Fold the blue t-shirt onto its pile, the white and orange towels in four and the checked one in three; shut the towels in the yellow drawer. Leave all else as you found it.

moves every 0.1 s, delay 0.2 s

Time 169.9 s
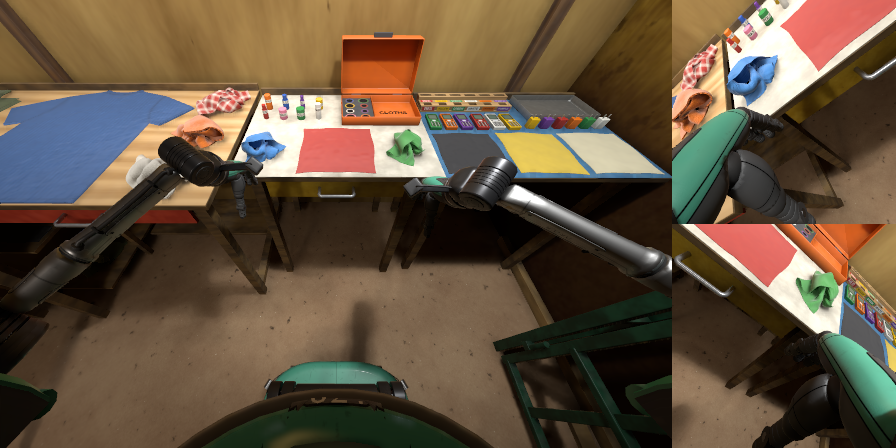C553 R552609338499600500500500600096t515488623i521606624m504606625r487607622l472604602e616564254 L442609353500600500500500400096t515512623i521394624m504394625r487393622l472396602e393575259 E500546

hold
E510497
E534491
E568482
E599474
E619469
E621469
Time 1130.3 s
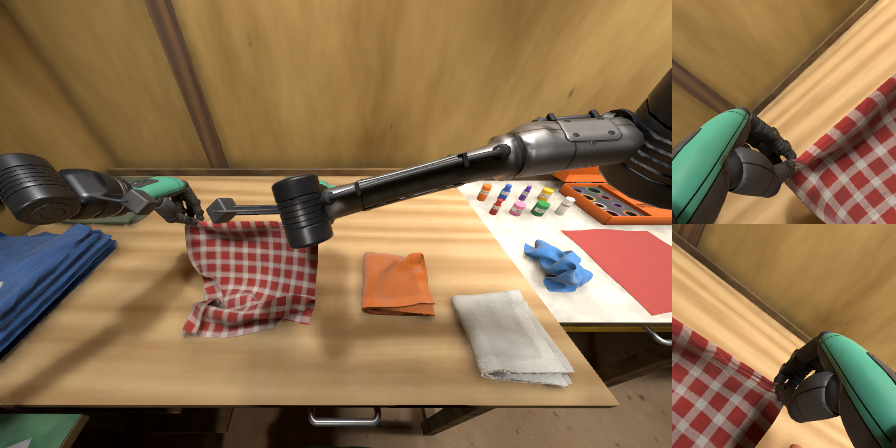C542 R486576335499595531497469595000t515548620i519558625m503555624r488552622l473554609e571516291 L425576339504597524482524405000t516454622i522442627m503448624r487452621l473450609e372531232 E500532

R500480492502497500500 L500482489503501500500
R500480493501497500500 L501479491503501499500
R500479494501497500500 L499480492502500500500
R500479495502498500500 L500479493502500500500
R500479496e503488494 L500479494502501500500
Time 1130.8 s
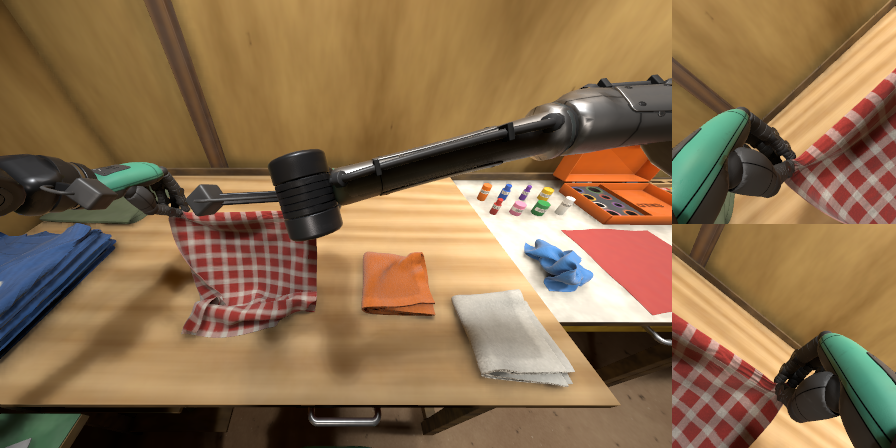C542 R486566330497594534491466593000t515548620i519558625m503555624r488552622l473554609e574511289 L425566333506595529481530407000t516454622i521442627m503448624r487453621l473450609e374554228 E500532

R500479496501499500500 L500478495502501499500
R500478496502498500500 L499478496502501499500
R500478497502498501500 L499478496
R500478497502498501500 L500478496502500500500
R500478497 L500478496503500499500
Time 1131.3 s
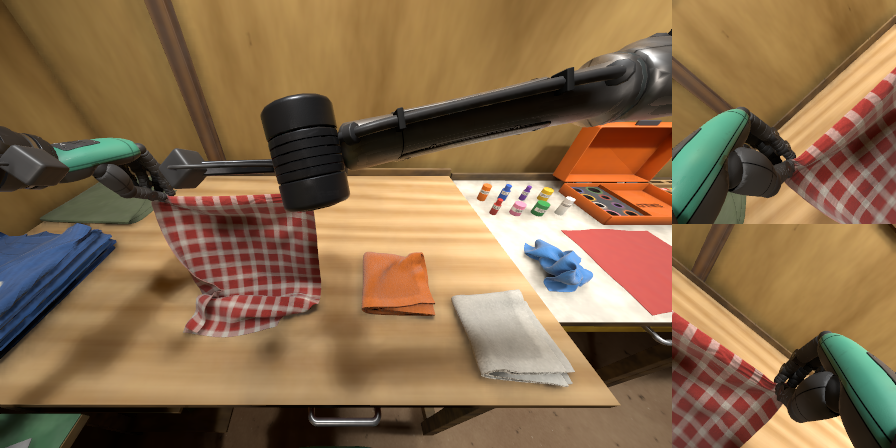C542 R486554328496593537488463592000t515548620i519558625m503555624r488552622l473554609e577506286 L424555330507594533480534408000t516454622i521442627m503448624r487453621l473450609e374555228 E500532

R500478496501498500500 L500478496
R500477497502498500500e504490493 L500478496502501500500
R500478497502498500500 L500478496502501500500
R500478496 L499478496502501499500
R500479496502499501500 L499479496502501499500
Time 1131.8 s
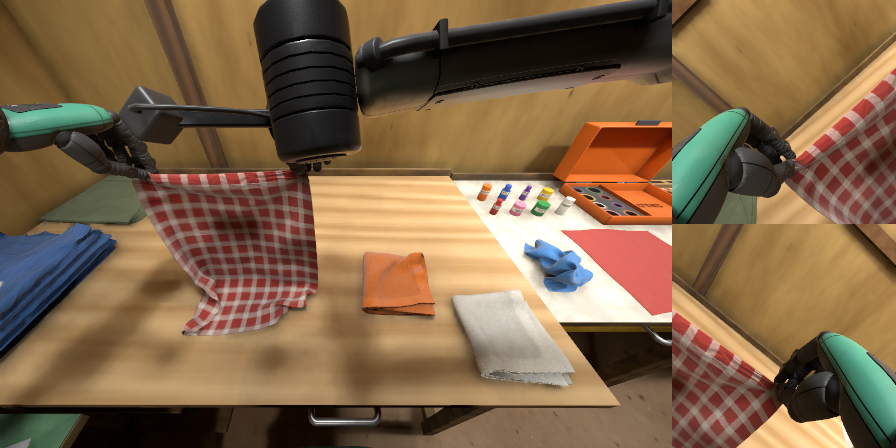C542 R486543326493592540485460590000t515548620i519558625m503555624r488552622l473554609e579502283 L424543328508593537479538410000t516454622i521442627m503448624r487453621l473450609e373551229 E500532

R500478497502498501500 L500478496503500500500
R500478497502498500500 L500478496502500500500
R501477497502498500500 L500478496502501499500
R501478497e503492493 L500478495502501499500
R500478496501498501500e502491492 L500478495502500500500
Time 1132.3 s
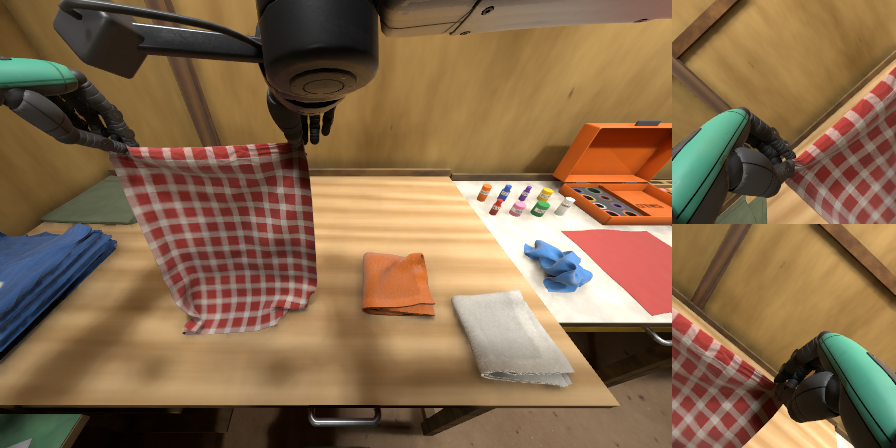C542 R486531325492590542483457589000t515548620i519558625m503555624r488552622l473554609e581499280 L424531326509591540479541411000t516454622i521442627m503448624r487453621l473450609e372547230 E500532

R500478496502498500500 L499478496502500500500
R500477497502498500500 L499478496503501499500
R500479497502498500500 L500479496
R500480497 L500480496502500500500
R500482497502499501500 L500482497502500500500
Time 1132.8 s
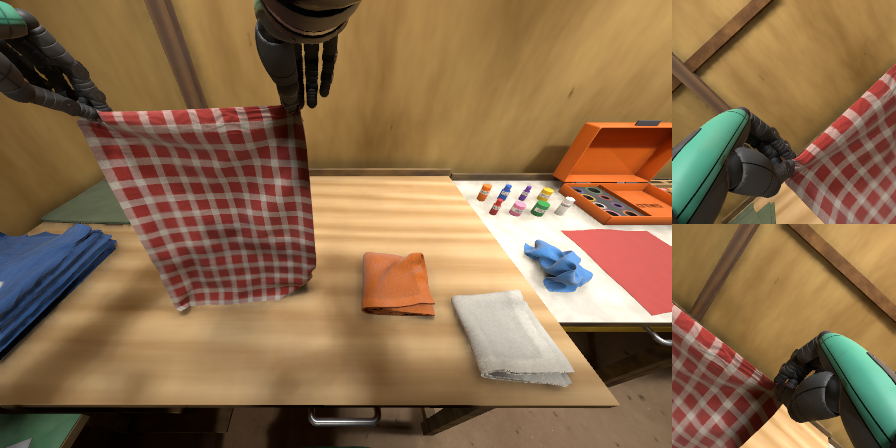C542 R486519323490589545480454587000t515548620i519558625m503555624r488552622l473554609e582495277 L424519324511589544478545414000t516454622i521442627m503448624r487453621l473450609e372541230 E500532

R500487498 L500487498
R500492499 L500492498501501499500
R500496499 L500496499
hold
hold
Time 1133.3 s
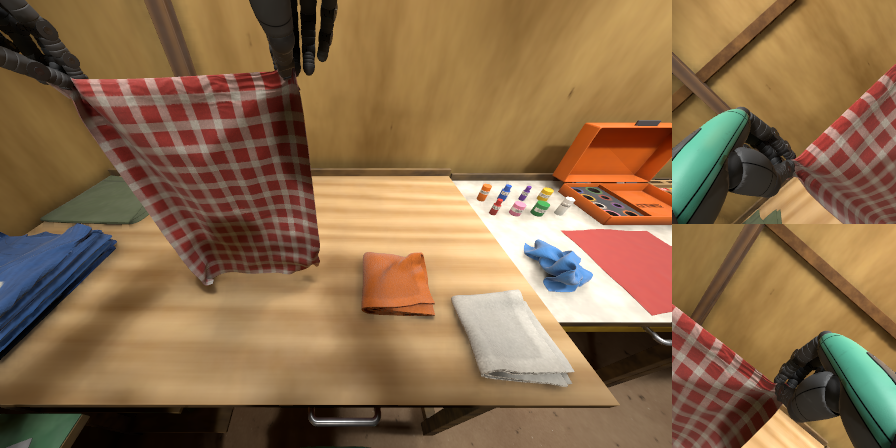C542 R486511322489588547479452585000t515548620i519558625m503555624r488552622l473554609e582494276 L424511322512588546478548415000t516454622i521442627m503448624r487453621l473450609e372535229 E500532

hold
hold
hold
hold
hold
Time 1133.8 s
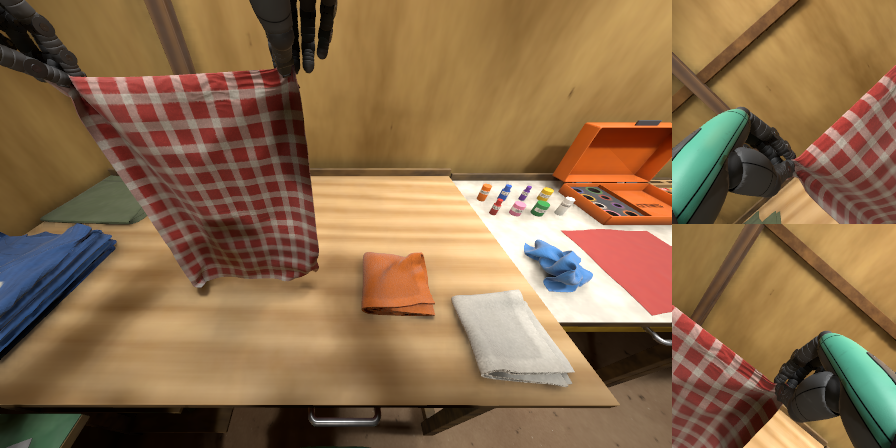C542 R486511322489588547479452585000t515548620i519558625m503555624r488552622l473554609e582493275 L424511322513588546478548415000t516454622i521442627m503448624r487453621l473450609e372535229 E500532

hold
L500499500
hold
hold
hold
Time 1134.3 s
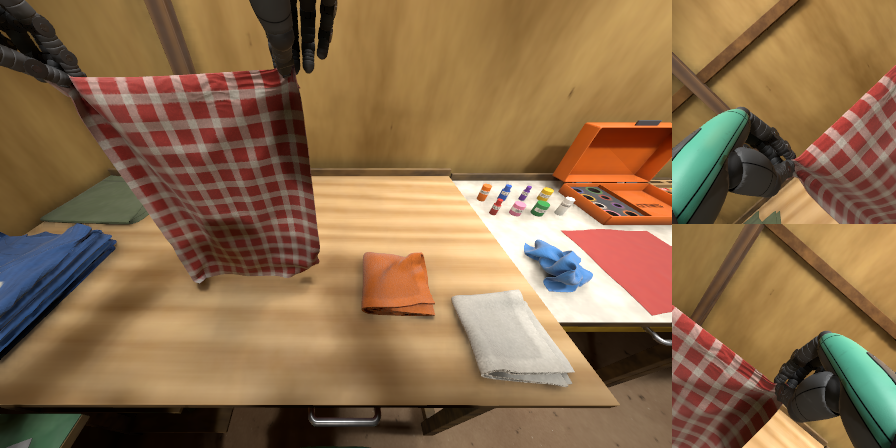C542 R486511322489588547479452585000t515548620i519558625m503555624r488552622l473554609e582493275 L424511322513588546478548415000t516454622i521442627m503448624r487453621l473450609e372535229 E500532

hold
hold
hold
hold
hold
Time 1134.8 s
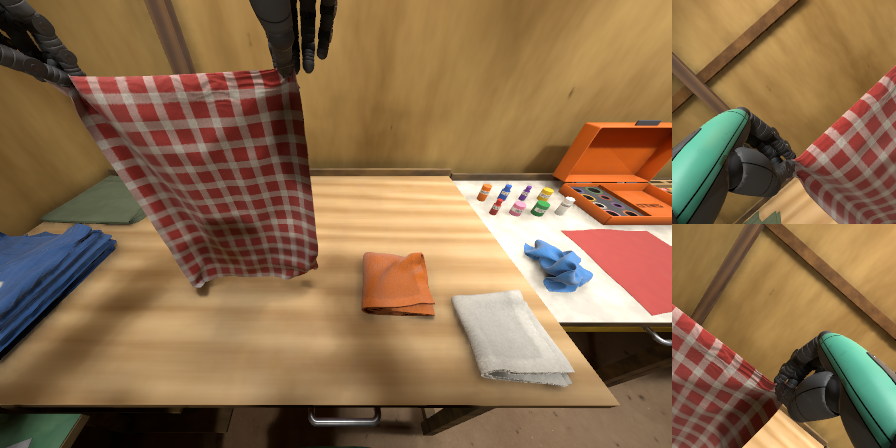C542 R486511322489588547479452585000t515548620i519558625m503555624r488552622l473554609e582493275 L424511322513588546478548415000t516454622i521442627m503448624r487453621l473450609e372535229 E500532

hold
hold
hold
hold
hold
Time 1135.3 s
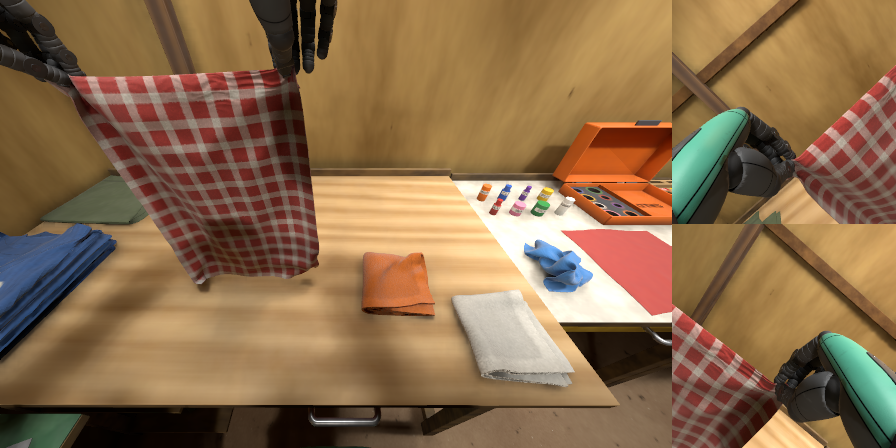C542 R486511322489588547479452585000t515548620i519558625m503555624r488552622l473554609e582493275 L424511322513588546478548415000t516454622i521442627m503448624r487453621l473450609e372535229 E500532

hold
hold
hold
hold
hold
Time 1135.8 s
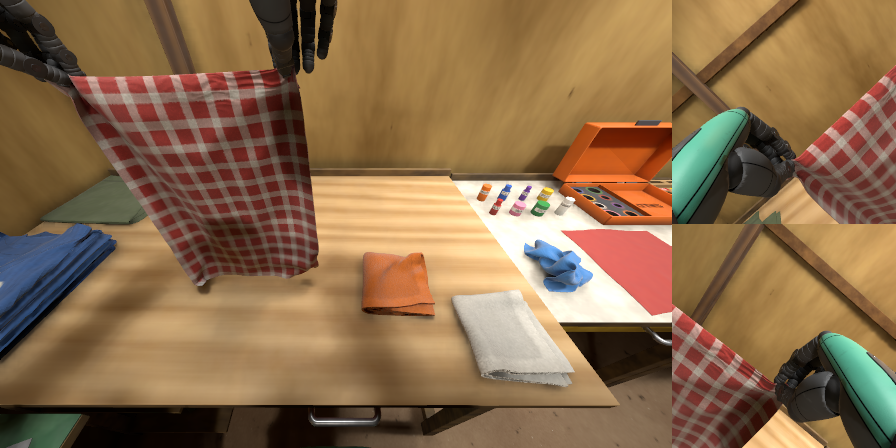C542 R486511322489588547479452585000t515548620i519558625m503555624r488552622l473554609e582493275 L424511322513588546478548415000t516454622i521442627m503448624r487453621l473450609e372535229 E500532

hold
hold
hold
hold
hold
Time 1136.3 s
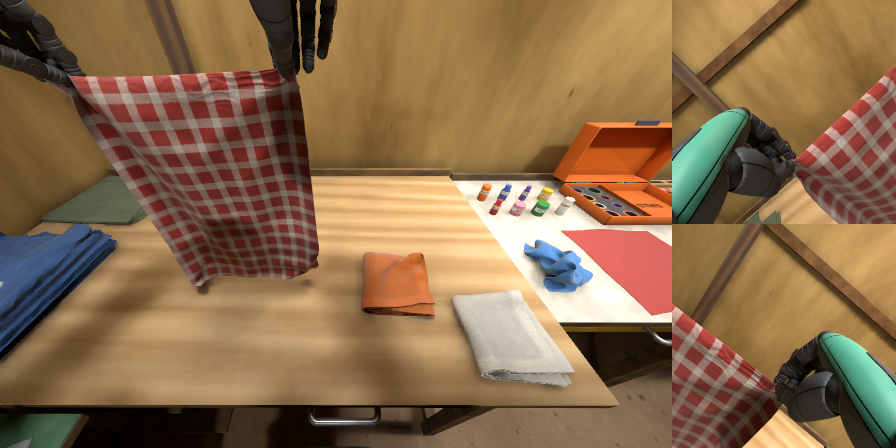C542 R486511322489588547479452585000t515548620i519558625m503555624r488552622l473554609e582493275 L424511322513588546478548415000t516454622i521442627m503448624r487453621l473450609e372535229 E500532

hold
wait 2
R500499502 L500500502
R500499506 L500500505
R500500510 L500500510500499501500
R501500514500499500500 L500499514
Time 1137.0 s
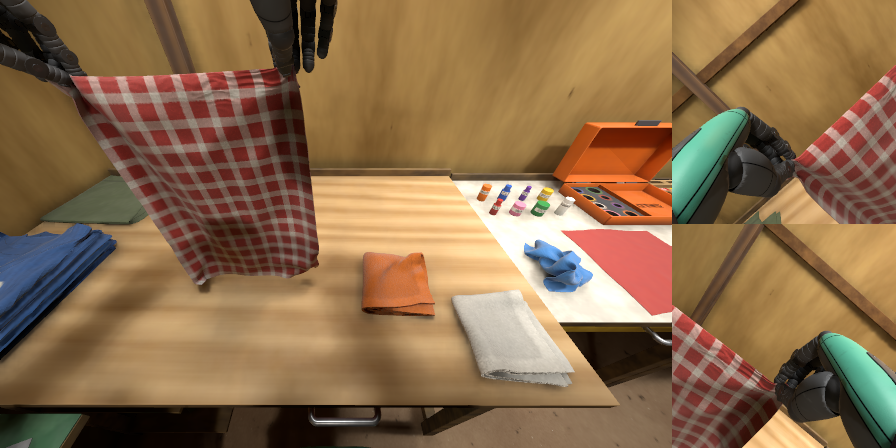C542 R486511323489588547479452585000t515548620i519558625m503555624r488552622l473554609e582493276 L424511323513588546478548415000t516454622i521442627m503448624r487453621l473450609e372535229 E500532

R501499516e500502501 L501499516
R501499518e499501501 L501499518
R500499518 L500499519500499499500
R500499519 L500499519
R501499519 L500500519501499500500
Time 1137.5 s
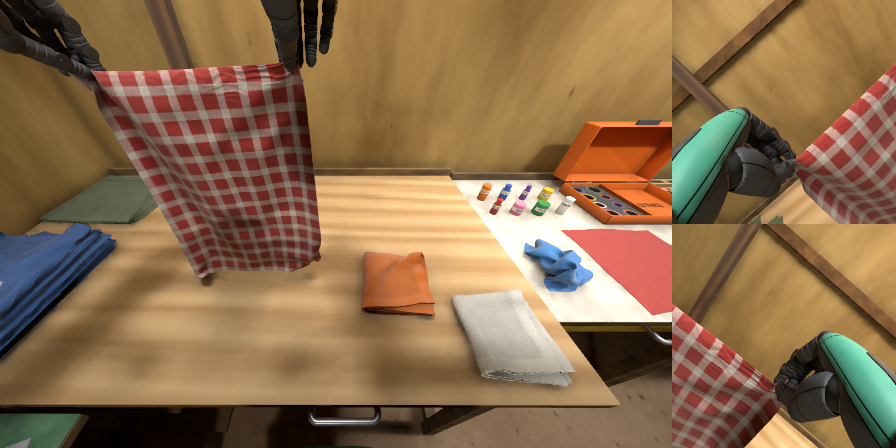C542 R486511331488588546479452585000t515548620i519558625m503555624r488552622l473554609e581495277 L424511331511588546478547415000t516454622i521442627m503448624r487453621l473450609e372526229 E500532

R501499519 L500499518
R501499519 L500499518
R501499519 L500499519
R501500519 L500499519500499500500
R501499519e495501503 L500499518
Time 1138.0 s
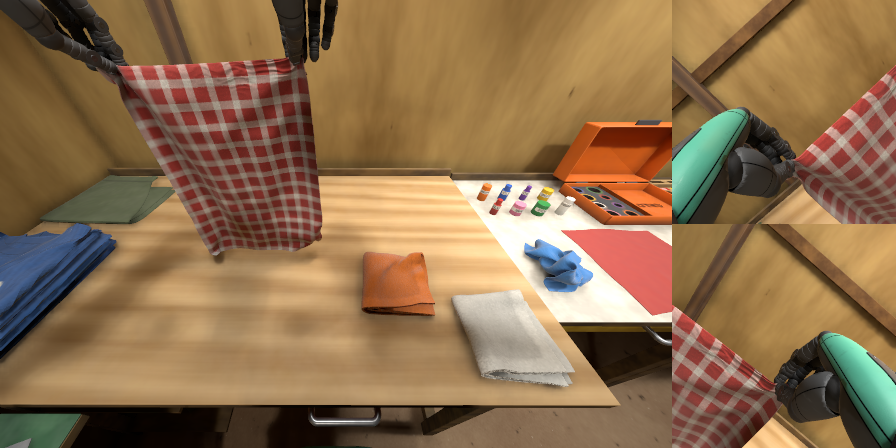C542 R486510341488588546479452585000t515548620i519558625m503555624r488552622l473554609e580497279 L424511342511588546479548415000t516454622i521442627m503448624r487453621l473450609e375515230 E500532

R501499518e495500502 L500499518e506488511
R501498518 L500499518501499500500
R500500519 L500499519
R500500519 L500499519
R501499519 L500499519500499500500
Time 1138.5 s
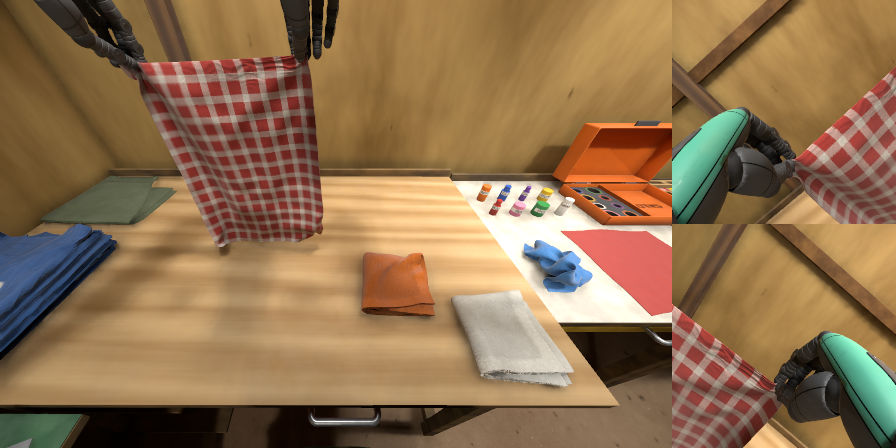C541 R486510352488588546478452585000t515548620i519558625m503555624r488552622l473554609e578499281 L424510352510588547481548414000t516454622i521442627m503448624r487453621l473450609e379507236 E500532

R501499518 L501499518
R501500518 L501500518
R501500518 L500501518
R501501517 L499502518500499500500
R500503516e493500502 L499503517
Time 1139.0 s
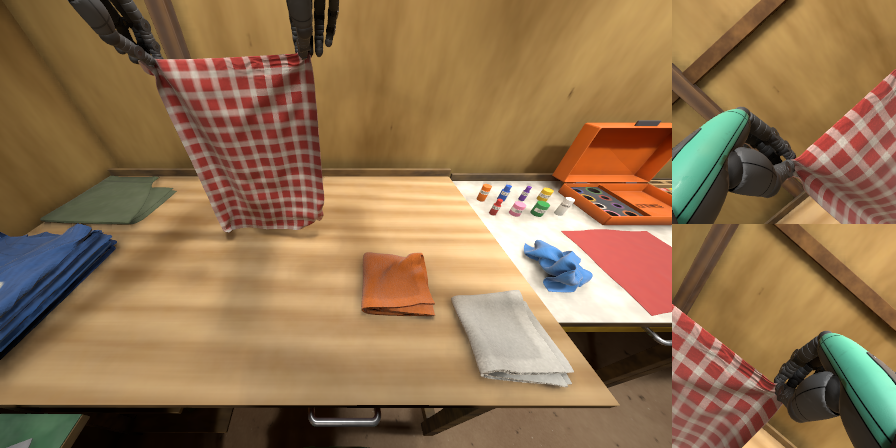C541 R486510362488588546478452585000t515548620i519558625m503555624r488552622l473554609e574501284 L425510362510588546481548414000t516454622i521442627m503448624r487453621l473450609e384501242 E500532

R501506515e494500502 L500505515
R501507513e495504504 L500507512
R500509510 L500509509
R500511507 L500512507
R500512502 L500513503
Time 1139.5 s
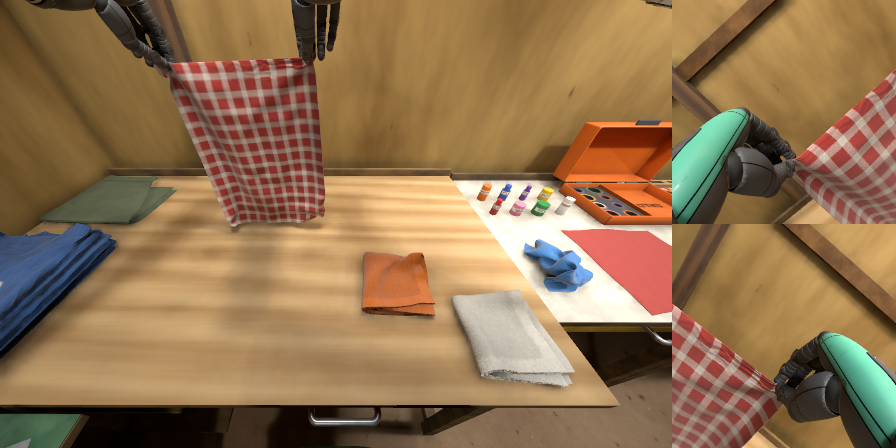C542 R486513370488588546479452585000t515548620i519558625m503555624r488552622l473554609e571502285 L425513370510588546482547414000t516454622i521442627m503448624r487453621l473450609e388498248 E500532

R501514499 L500514498
R500515495499500499500 L500514494
R500514492 L500513492499501500500
R500513490498500499500 L499513490498501500500
R500514489 L500513488498501501500
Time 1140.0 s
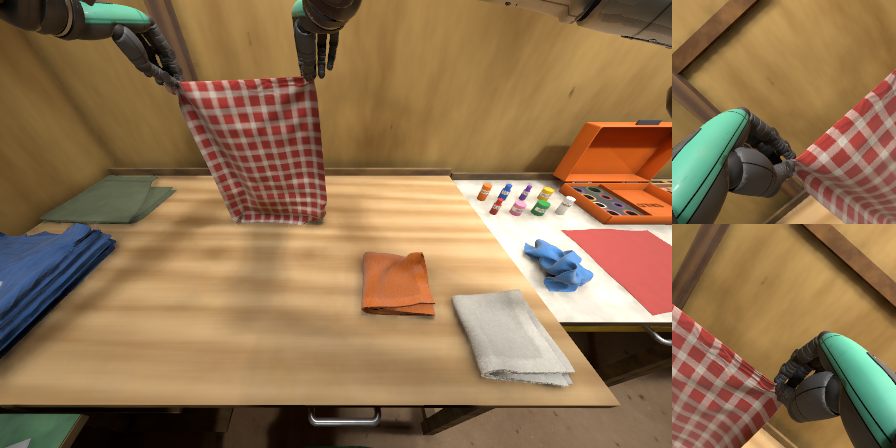C542 R486520370489588546478453585000t515548620i519558625m503555624r488552622l473554609e572505287 L425520370510588546482547414000t516454622i521442627m503448624r487453621l473450609e387500249 E500532

R500514487498499500500 L500514487498501501500
R501513487497499500500 L500513487497501501500
R501512487e506499498 L500513486497501500500
R500512487498500499500 L500512486498501500500
R499512486498499499500 L500512486498501501500
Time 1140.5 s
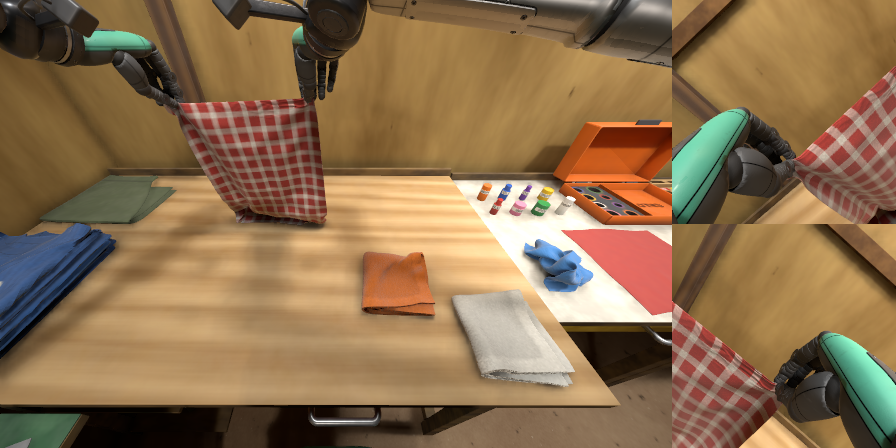C542 R486528364489590542477456587000t515548620i519558625m503555624r488552622l473554609e575507287 L425528364509590542480544412000t516454622i521442627m503448624r487453621l473450609e383503245 E500532

R500513486497499499500 L500513486498502501500
R500513487497499499500 L501513487497502500500
R500513487 L500513487497501500500
R500513486498500499500 L500513487498501501500
R500513486497499499500 L500513486498501501500
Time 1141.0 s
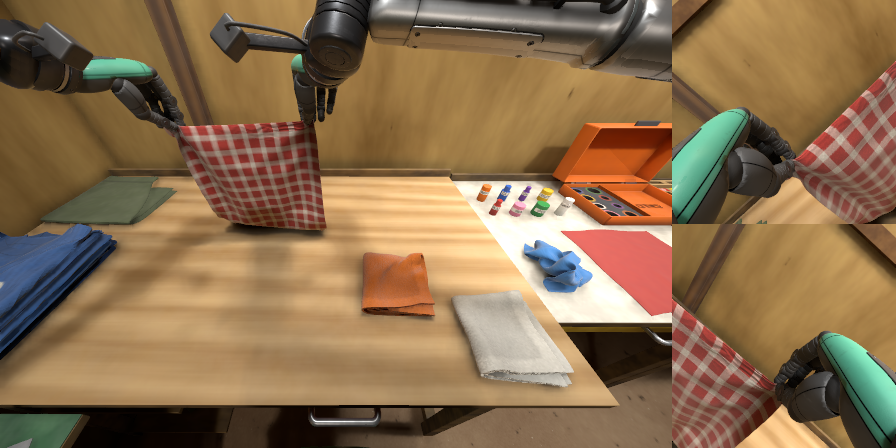C541 R486535356490592539476460588000t515548620i519558625m503555624r488552622l473554609e578508286 L425535357510592539477540411000t516454622i521442627m503448624r487453621l473450609e379509240 E500532

R500513486497499499500 L500512486498501501500
R500513487 L500513486497501500500
R500513487498500500500e504499498 L500512487497501500500
R500513487497499500500 L500513486497501501500
R500512486497499499500 L501512486498502501500
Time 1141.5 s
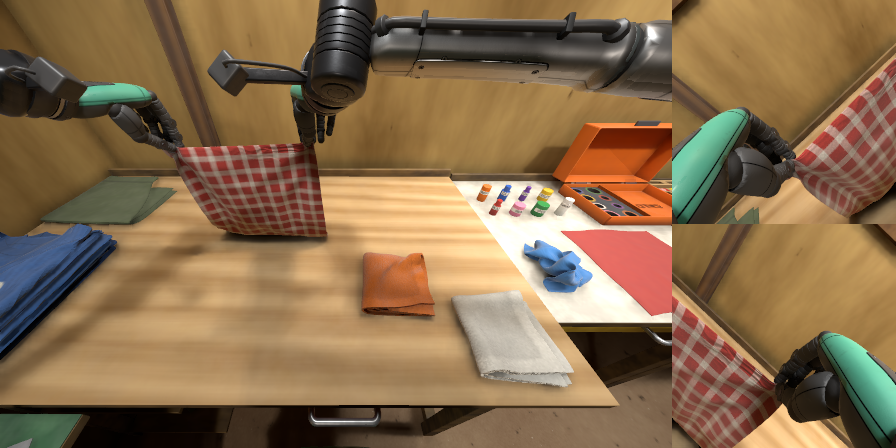C541 R486543349490593535474464590000t515548620i519558625m503555624r488552622l473554609e580510286 L425543349510593535475536410000t516454622i521442627m503448624r487453621l473450609e376515236 E500532

R500513486 L501512486498502501500
R500512487498500499500 L500513487498501501500
R500512487497499499500 L500513487498501500500
R499513486497499499500 L500513487497501500500
R499513486 L500513486497501501500
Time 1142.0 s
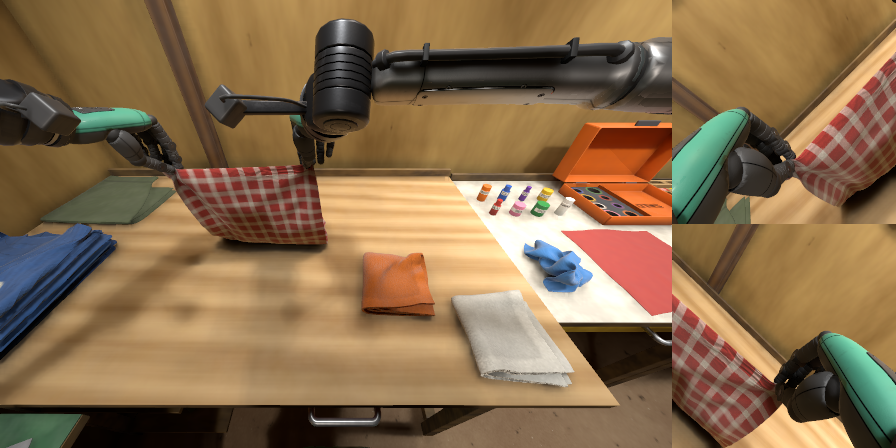C541 R486550342491595531473468591000t515548620i519558625m503555624r488552622l473554609e582511286 L425550342509595531473532409000t516454622i521442627m503448624r487453621l473450609e373526233 E500532

R500513487497499499500 L500512486497502501500
R500513487497499499500 L500512486497503501500
R500512486497498499500 L500512487496504502500
R500512486497498499500e501499499 L500512487496504502500
R500512487496499499500 L501512486496503502500
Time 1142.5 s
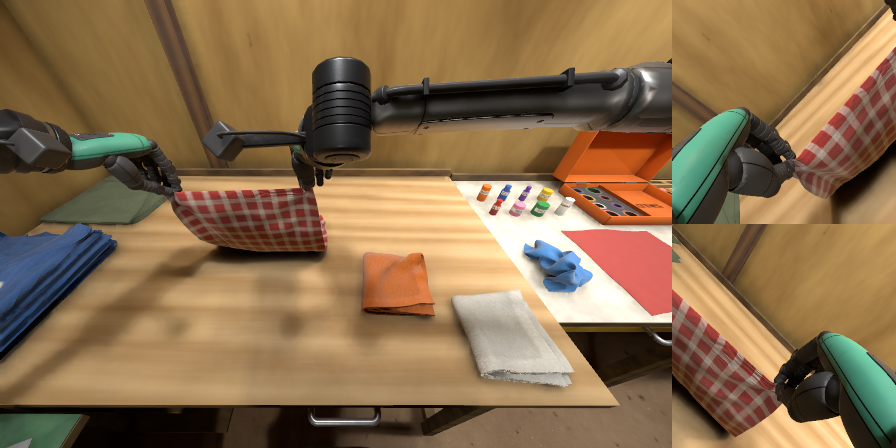C542 R486557334492596526471473592000t515548620i519558625m503555624r488552622l473554609e583513286 L425557335509596526469527409000t516454622i521442627m503448624r487453621l473450609e372541230 E500532

R500512487496499499500 L501512486496503502500
R500513486497498499500 L500513487496503502500
R500513487497499499500 L500513487496503502500
R500513487497499498500 L500512486496504502500
R500513486497499498500 L500512486496504501500
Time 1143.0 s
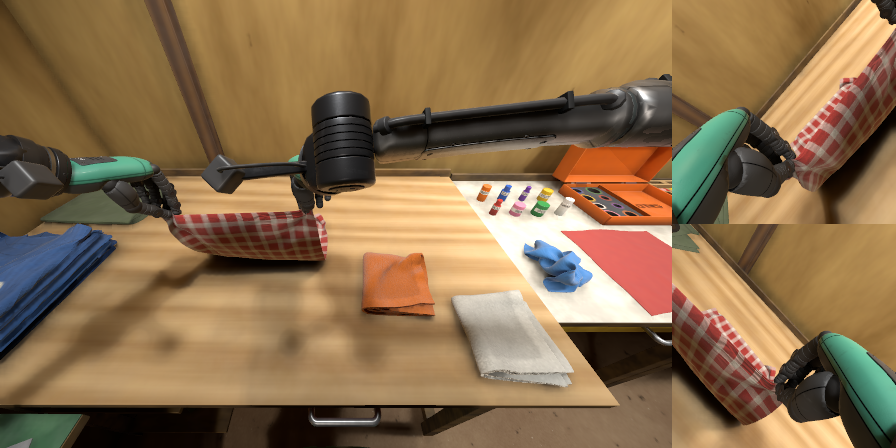C541 R486564327493598520468479592000t515548620i519558625m503556624r488552622l473554609e583514287 L425564327506598519463520409000t516454622i521442627m503448624r487453621l473450609e373551228 E500532

R500513486497498499500 L500512487496503501500
R499512487496498499500 L500513487496503502500
R500512487496499499500 L500513486496503502500
R500513486497499499500 L500512486497504502500
R500513486497498499500e498501501 L500512487496504502500
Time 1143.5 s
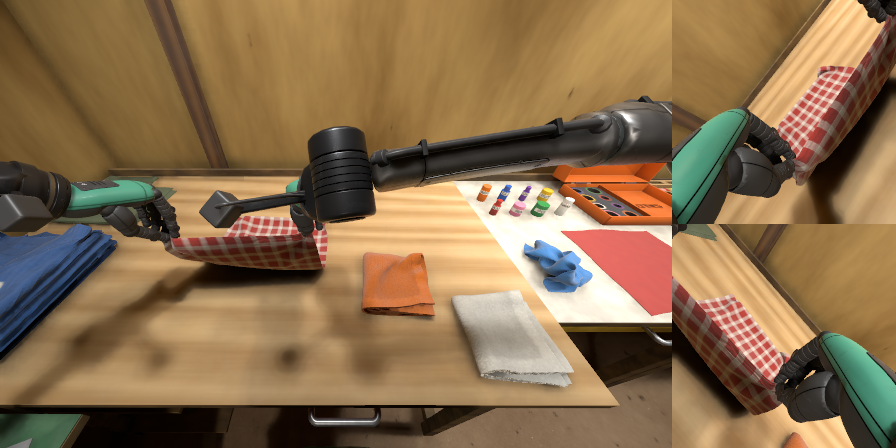C541 R486571320495599514466485593000t515548620i519558625m503556624r488552622l473554609e583516287 L424571320504599511457512411000t516454622i521442627m503448624r487453621l473450609e375559225 E500532

R499512487497498499500 L500512487496503502500
R500512487497499499500 L501512487496503502500
R500513486497499499500 L501512486496503501500
R500512487497499499500 L500511487497503501500
R500510489497499499500 L500510489497503501500
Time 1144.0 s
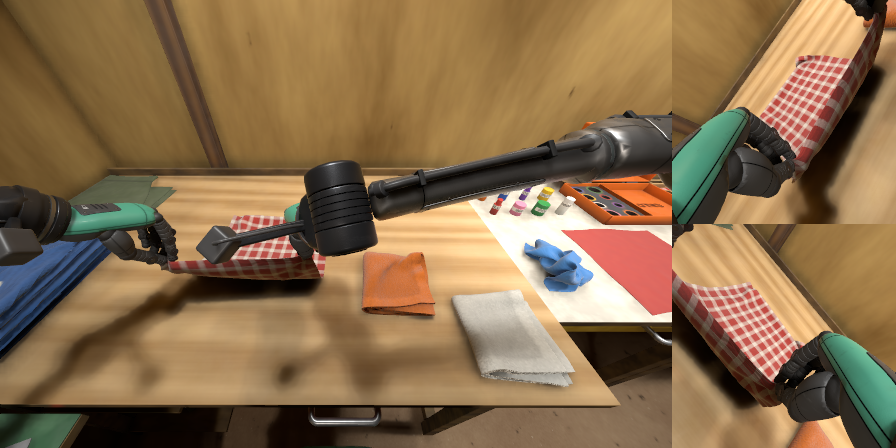C542 R486578312497600509463491593000t515548620i519558625m503556624r488552622l473554609e582517288 L425578312502600504451505413000t516454622i521442627m503448624r487453621l473450609e377565222 E500532

R500507492498499499500 L500508493497502501500
R500505495499499499500 L500505495498501501500
L500502497499501501500
hold
hold
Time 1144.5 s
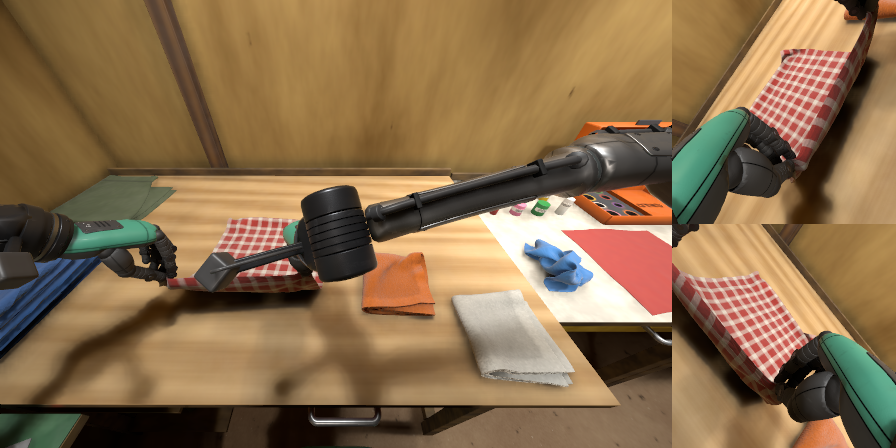C542 R486582307498600505461495592000t515548620i519558625m503556624r488552622l473554609e581519289 L425582308500600500448500415000t516454622i521442627m503448624r487453621l473450609e378568219 E500532

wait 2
R500501500 L500501501
R500503500499501500500 L500503501500499500500
R501507500499502500500 L501506502500498500500
R501509501499502499500 L501509503500498500500
R501511502499502499500 L501510505500498500500
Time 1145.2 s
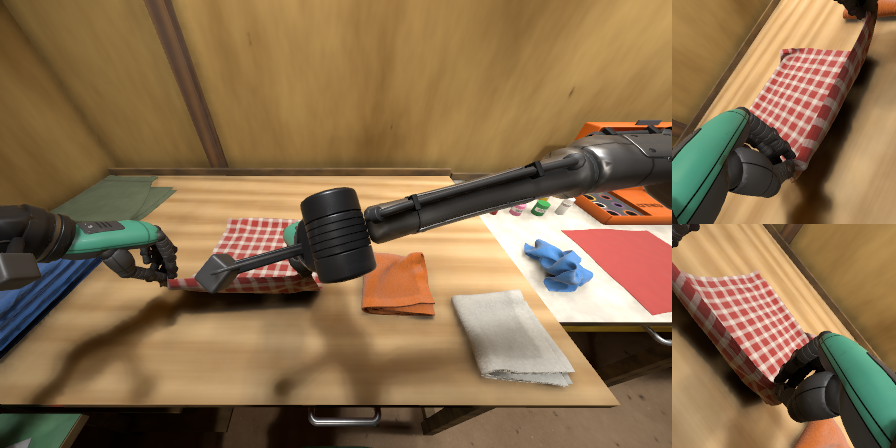C542 R486583307498600504462495592000t515548620i519558625m503556624r488552622l473554609e581519289 L424583308500600500448500415000t516454622i521442627m503448624r487453621l473450609e378568219 E500532

R501512503499503500500 L501510506500497500500e498497499
R501511504499504500500 L501510507500496500500e498496501
R501510506499505500500 L501510507501494500500e499496501
R501510507499505500500 L500509508501493500500
R501509509500505500500 L501508510500493500500
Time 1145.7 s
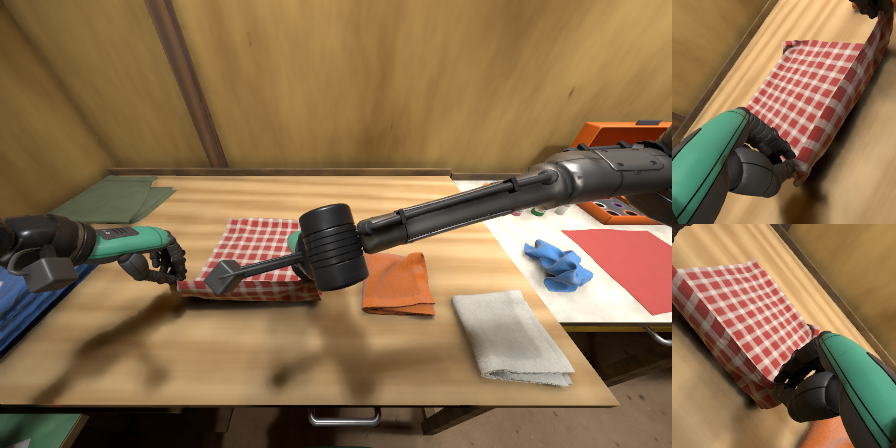C542 R486588309499600503467497594000t515548620i519558625m503556624r488552622l473554609e580522291 L425588311500600499452500412000t516454622i521442627m503448624r487453621l473450609e378567219 E500532

R501508510500506499500e493502503 L501507511500493500500
R501507510499506499500e493499502 L501507512500493500500
R500507511499506500500 L500507512500492500500
R500506512499506500500 L500506512501492500500
R501509511499506500500 L501509511500493500500
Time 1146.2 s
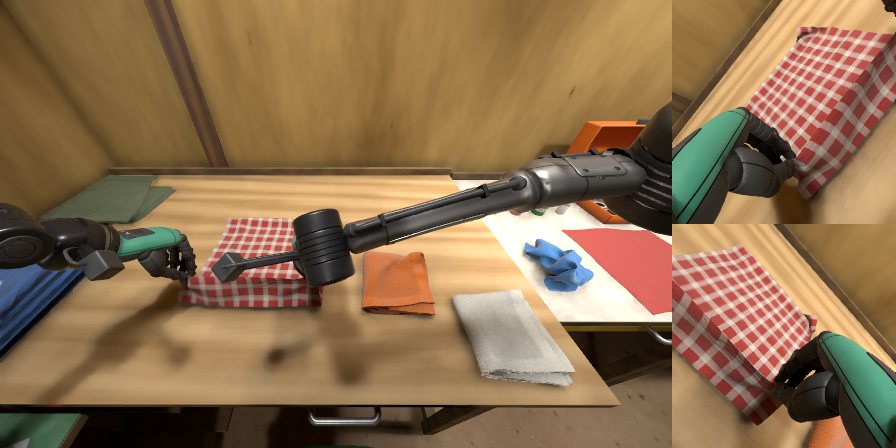C542 R487593313500600501477499597000t515548620i519558625m503556624r488552622l473554609e577524292 L425593316500600499464500407000t516454622i521442627m503448624r487453621l473450609e376563222 E500532

R501507512500505500500 L501507512500493500500
R501507512500505500500 L501507512500494500500
R501508511500504500500 L500507512501495500500e498490511
R500508511500504500500 L499508512501494500500e500496512
R500508511500504500500 L499508511500494500500e502505511
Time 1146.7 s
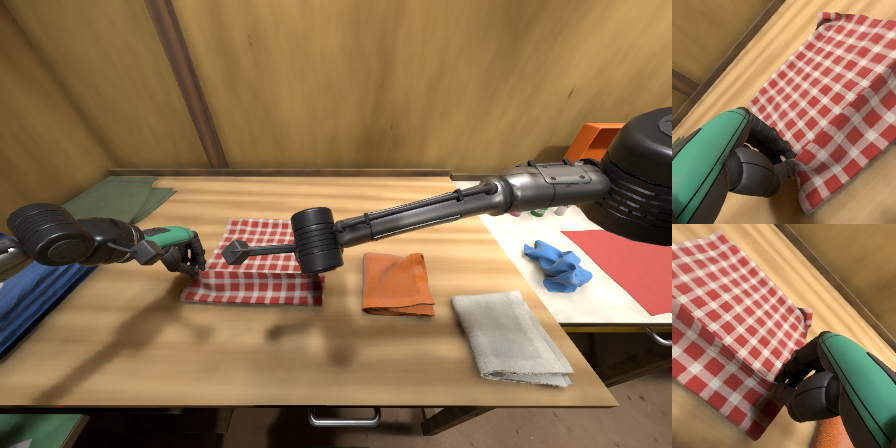C541 R487598320500600500487500599000t515548620i519558625m503556624r488552622l473554609e574527293 L426597323500600499477499403000t516454622i521442627m503448624r487453621l473450609e374557228 E500532

R500508511500504500500 L500508511500495500500e505513510
R501508511501504500500 L501508511500495500500e506517509
R501508510501504500500 L500508511501495500500
R500509509500503500500 L500509510501495500500
R500508509500503500500 L500508510500495501500
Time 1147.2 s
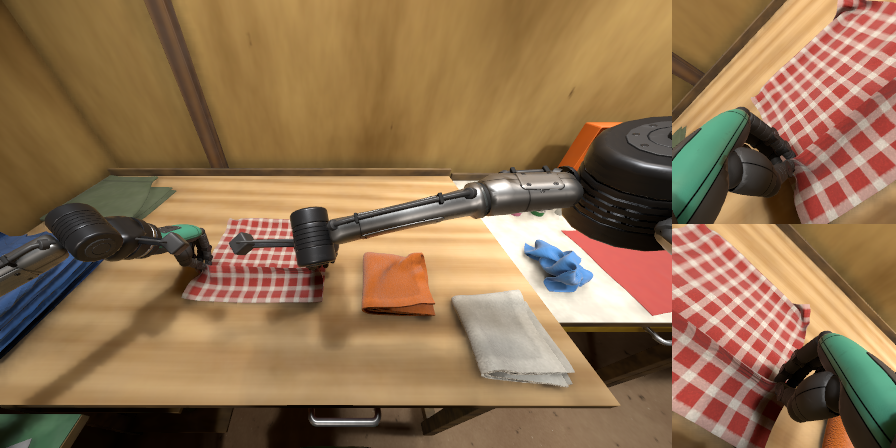C542 R487602326500600500495500600000t515548620i519558625m503556624r488552622l473554609e571530294 L426601329500600500487500401000t516454622i521441627m503448624r487453621l473450609e376560234 E500532

R500508508500503500500 L500508508500497501500
R501506506 L500506506501498500500
R500503503500501500500 L501503503
R500501501 L500501501500499500500
R500500500
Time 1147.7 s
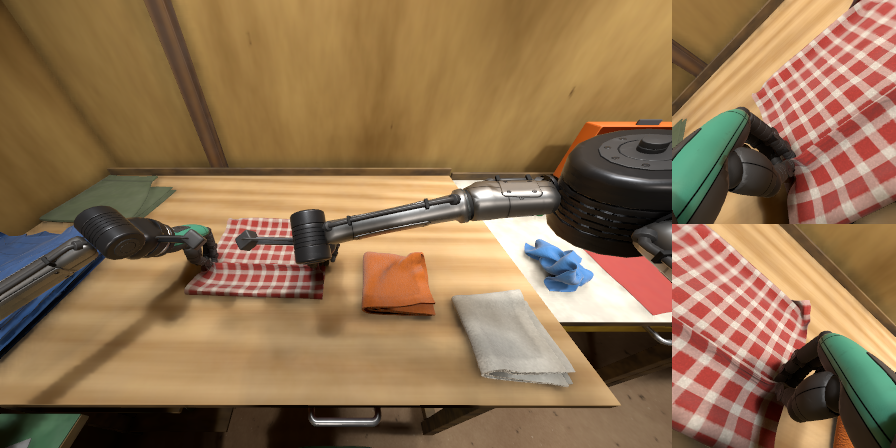C542 R487606330500600500500500600000t515548620i519558625m503556624r488552622l473554609e569533295 L426606334500600500494500400000t516454622i521441627m503448624r487453621l473450609e379567237 E500532

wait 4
L500499499
hold
hold
hold
Rt504519490i501482493m501493497l500501500 Lt503477488i499524490m501507497r500499500
Rt502508497i501488496m501496499r500502500l500502500 Lt501489495i499515494m501503499r500495501l500496500
Rt500494502i502495499m501500500r500504500l500504500 Lt499503501i500506497m501498500r500492500l500493500
Rt499489504i501498500m501501501r500505500l500505500 Lt499509503i501503498m501496501r500492500
